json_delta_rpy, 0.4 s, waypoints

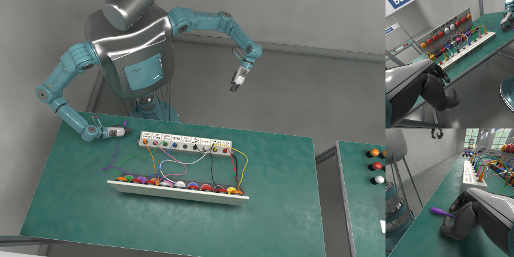R 219 -223 -3, -43 42 -80, 69 73 1, 9, tips 18 29 106, 18 64 107, 6 43 74. L 371 401 189, -17 -20 -97, -77 64 0, 10, tips 18 -29 106, 18 -65 107, 6 -44 74. Base. Camera 912 -198 1293, -35 23 -91, 49 87 3

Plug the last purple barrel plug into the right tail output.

{"right": {"position": {"x": -1.5, "y": -0.2, "z": -5.0}, "rotation": {"roll": -0.1, "pitch": 0.2, "yaw": -0.1}, "grip": 0.03, "thumb": {"thumb_x": -1.0, "thumb_y": 4.0, "thumb_z": 0.0}, "index": {"index_x": 0.1, "index_y": -5.7, "index_z": 0.7}, "middle": {"middle_x": -0.4, "middle_y": 0.3, "middle_z": -0.4}}, "left": {"position": {"x": 0.3, "y": -0.2, "z": 0.2}, "grip": 0.10, "thumb": {"thumb_x": -0.1, "thumb_y": 0.2, "thumb_z": -0.5}, "index": {"index_x": 0.0, "index_y": 0.2, "index_z": -0.1}, "middle": {"middle_x": 0.0, "middle_y": -0.1, "middle_z": 0.2}}, "base": {"forward": 0.1, "left": 0.1, "turn_left": 0.0}}
